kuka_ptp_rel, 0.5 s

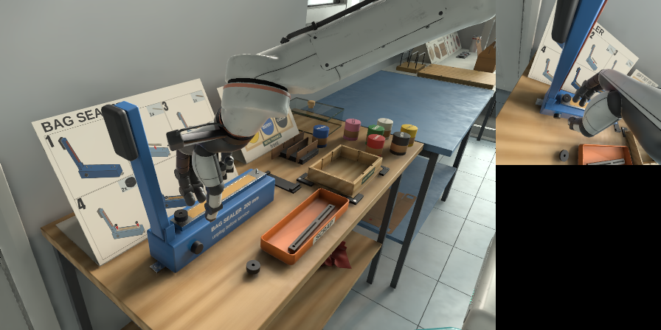R joints -39 24 93 -57 57 66, 637 336 831, 1 0 -100, 96 -30 1, 40, tips 21 36 176, 33 97 178, 9 97 178, -14 57 93, -30 55 85. Torso joints 346. Camera 230 710 1222, 55 -68 -49, -77 -63 2

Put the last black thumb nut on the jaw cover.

PTP_REL {A1 -0.89, A2 -14.32, A3 22.89, A4 0.96, A5 -17.30, A6 0.55}
